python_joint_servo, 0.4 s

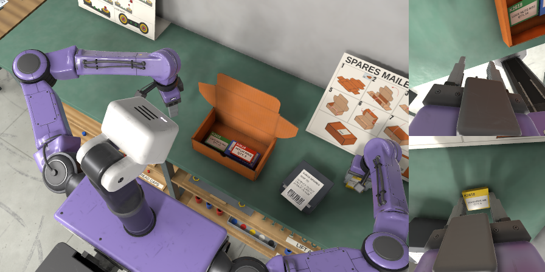R joints 97 55 64 75 -56 -85 35, 571 -404 16, 0 0 -100, 11 -99 0, 53. L joints 119 58 68 119 -44 -105 56, 435 216 164, 1 4 -100, -57 -82 -3, 50. Torso joints 681. Base. Camera -56 -247 1131, 41 28 -87, 52 -85 -3
right.servo_j([1.687, 0.964, 1.123, 1.300, -0.973, -1.485, 0.616])
right.gripper.move(0.053)
left.servo_j([2.072, 1.005, 1.188, 2.077, -0.767, -1.831, 0.985])
left.gripper.move(0.050)
torso.move(0.681)
base.move(0.000, 0.000, 0.000)

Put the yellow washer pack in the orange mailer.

right.servo_j([1.856, 1.014, 1.119, 1.464, -0.897, -1.654, 0.803])
right.gripper.move(0.051)
left.servo_j([2.071, 1.005, 1.188, 2.077, -0.768, -1.831, 0.985])
